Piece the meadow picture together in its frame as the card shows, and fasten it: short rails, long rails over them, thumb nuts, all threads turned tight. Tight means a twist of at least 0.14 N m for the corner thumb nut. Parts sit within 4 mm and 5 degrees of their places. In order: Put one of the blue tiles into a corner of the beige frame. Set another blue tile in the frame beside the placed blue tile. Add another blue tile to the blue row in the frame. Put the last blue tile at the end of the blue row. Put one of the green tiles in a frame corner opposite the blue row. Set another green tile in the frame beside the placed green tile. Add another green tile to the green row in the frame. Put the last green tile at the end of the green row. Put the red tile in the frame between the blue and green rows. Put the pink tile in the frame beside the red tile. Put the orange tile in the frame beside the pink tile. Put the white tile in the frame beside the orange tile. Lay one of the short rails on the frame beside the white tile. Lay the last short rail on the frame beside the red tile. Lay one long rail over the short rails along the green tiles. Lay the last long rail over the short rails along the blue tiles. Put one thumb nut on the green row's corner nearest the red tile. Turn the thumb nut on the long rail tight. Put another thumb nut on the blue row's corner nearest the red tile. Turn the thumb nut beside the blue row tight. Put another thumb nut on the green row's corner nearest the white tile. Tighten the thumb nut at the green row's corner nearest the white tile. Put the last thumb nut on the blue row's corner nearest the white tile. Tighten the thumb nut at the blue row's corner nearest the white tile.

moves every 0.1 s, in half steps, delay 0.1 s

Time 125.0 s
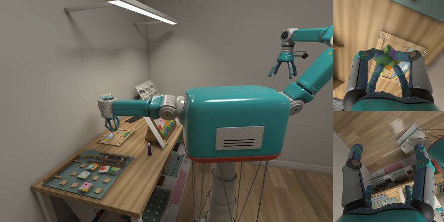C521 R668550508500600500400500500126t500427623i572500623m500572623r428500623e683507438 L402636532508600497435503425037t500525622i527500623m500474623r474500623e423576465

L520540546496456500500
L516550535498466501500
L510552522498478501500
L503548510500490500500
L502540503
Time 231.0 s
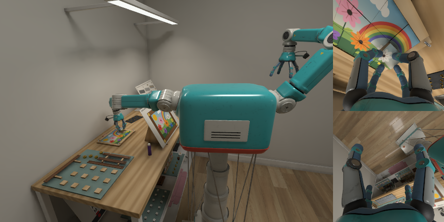C521 R672550512500600500401500513126t500427623i572500623m500572623r428500623e678507440 L403655571511599505405508531028t500519621i526500623m500478622r473500623e426581505

hold
hold
hold
hold
hold
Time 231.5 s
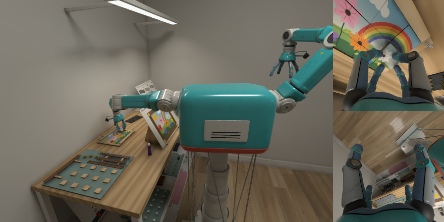C521 R672550512500600500401500513126t500427623i572500623m500572623r428500623e678507440 L403656571511599505405508532028t500519621i526500623m500478622r473500623e426581505

L507502499503502508500
L514508499505502513500
L513510497505500509500
L504508499502500503500
L499508498
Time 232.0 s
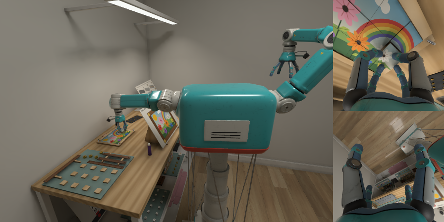C521 R672550511500600500401500513126t500427623i572500623m500572623r428500623e678507440 L405658571505600508405502532028t500519621i526500623m500478622r473500623e425579502

L499506498
L498502497
L495498497
L498500497497500505500
L502502499494500512500
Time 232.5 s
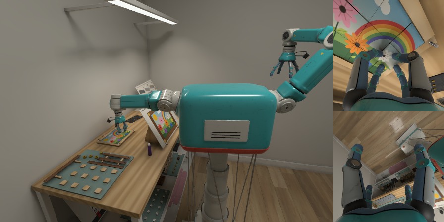C521 R672550512500600500401500513126t500427623i572500623m500572623r428500623e678507440 L405659571504600508405501532028t500519621i526500623m500478622r473500623e425580502

L503504500491500512500
L501504502491500507500
hold
hold
hold
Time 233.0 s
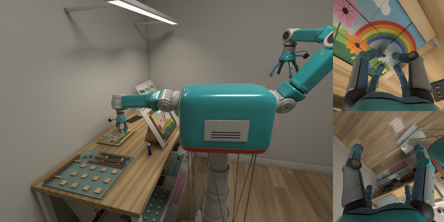C521 R672550512500600500401500513126t500427623i572500623m500572623r428500623e678507440 L405661571497600502406496533028t500519621i525500623m500478622r473500623e426581505

Lt500501500i491500496m500504498r509500496
Lt500505501i497500498m500499500r504500498
Lt500510502i504500499m500493501r498500499
Lt500511502i506500500m500491502r496500500
Lr495500501
hold
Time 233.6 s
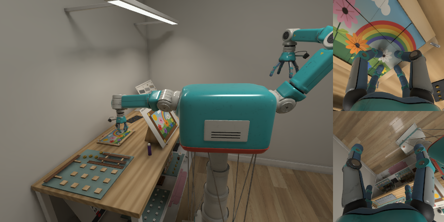C521 R672550512500600500401500513126t500427623i572500623m500572623r428500623e678507440 L405661571497600502406496533040t500528622i527500622m500474622r472500623e426581505

Lr498500500
Lm500498500
L500498500m500498500
Lm500498500
hold
L500486500
L500466500499500498500
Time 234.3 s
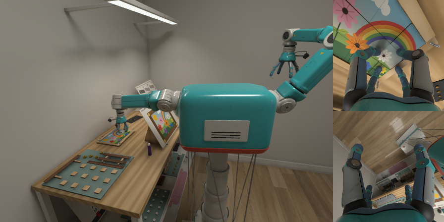C521 R672550512500600500401500513126t500427623i572500623m500572623r428500623e678507440 L405661571497600502406496533049t500531623i531500623m500469623r468500623e426581505

L500438497
L501414489499500498500
L505406471499500498500
L508414445498500497500
L509436430
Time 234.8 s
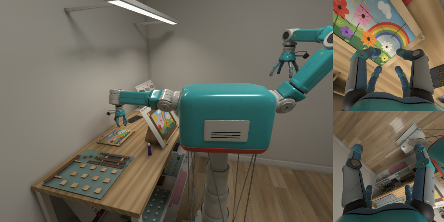C521 R672550512500600500401500513126t500427623i572500623m500572623r428500623e678507440 L405644569498600501406498533050t500531623i531500623m500468623r468500623e423570500

L509466430498500497500
L506488447
L503496475
hold
hold
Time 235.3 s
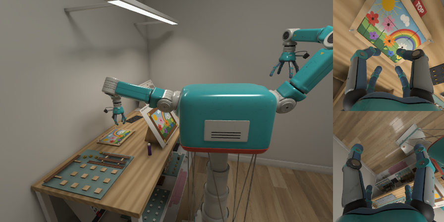C521 R672550511500600500401500513126t500427623i572500623m500572623r428500623e678507440 L407635554500600500405500532050t500531623i531500623m500468623r468500623e423553489

hold
hold
B499500501
B491500511
L500498497 B477499527
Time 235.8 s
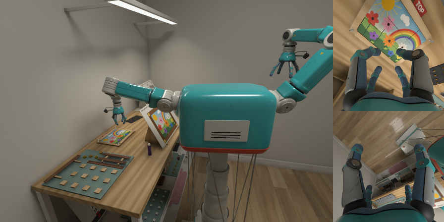C521 R672550511500600500401500513126t500427623i572500623m500572623r428500623e678507440 L407635554500600500405500532050t500532623i531500623m500468623r468500623e422554489

L499496488 B467499540
B466501539
L499496496 B475503532
L498502508
hold
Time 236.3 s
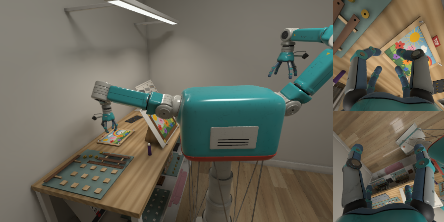C521 R665549506500600501400500503126t500427623i572500623m500572623r428500623e679507437 L397635520500600500402500522050t500531623i531500623m500468623r468500623e419553459

L504498510
hold
hold
hold
hold
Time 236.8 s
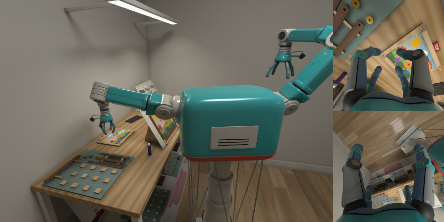C521 R664550508500600501400500501126t500427623i572500623m500572623r428500623e678507438 L395635519500600500402500521050t500531623i531500623m500468623r468500623e419553457

hold
hold
R500496496
L503498493500498500500t500496500i495500500m500505500r505500500 B500500500
L514500480500494500500
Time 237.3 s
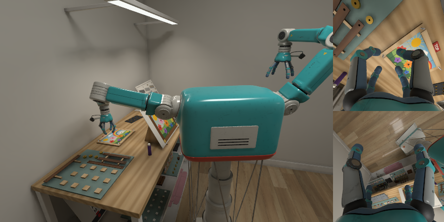C521 R664550509500600500400500501126t500427623i572500623m500572623r428500623e678507438 L395635519500600500402500521050t500532623i531500623m500468623r468500623e419553457

L523500458500486500500t500496500i496500500
L538502435500470500500t500497499i496500499m500504499r504500499
L548504417500454500500t500500501i499500500m500501500r501500500
L554508409500442500500t500498499i497500499m500503499r503500499
L553518410500438500500t500495499i493500498m500508498r507500498
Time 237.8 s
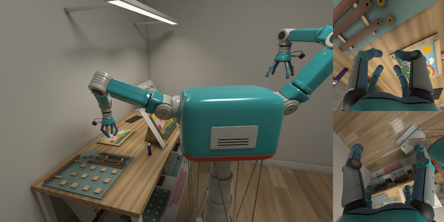C521 R664550509500600500400500501126t500427623i572500623m500572623r428500623e678507438 L403637506500600500400500499039t500527623i526500623m500474623r474500623e423540452

L547534420500442500500t500499500i501500500m500500501r500500501
L536544436500452500500t500501501i502500501m500498501r498500501
L520546464500468500500
L506538487500482500500
L501520497
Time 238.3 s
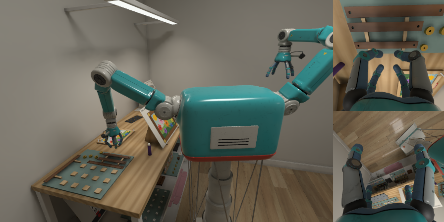C521 R664550509500600500400500501126t500427623i572500623m500572623r428500623e678507438 L414646488500600500411500454038t500526623i525500623m500475623r475500623e428531451

Li501500500
hold
hold
hold
hold
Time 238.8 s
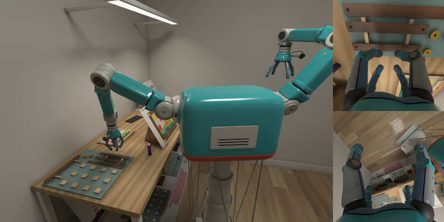C521 R664550509500600500400500501126t500427623i572500623m500572623r428500623e678507438 L414649487500600500413500451039t500526623i526500623m500474623r474500623e427533452

hold
L500510493500502500500
L501524486500504500500
L500534484500504500500
L502536487
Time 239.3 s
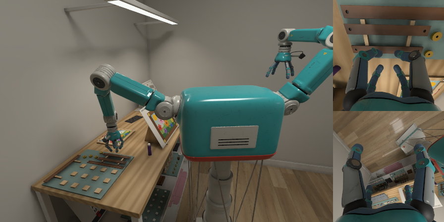C521 R664550509500600500400500501126t500427623i572500623m500572623r428500623e678507438 L414652486500600500412500453039t500526623i527500623m500474623r474500623e426535452

L502532492500502500500
L500522496
L499512498
hold
hold
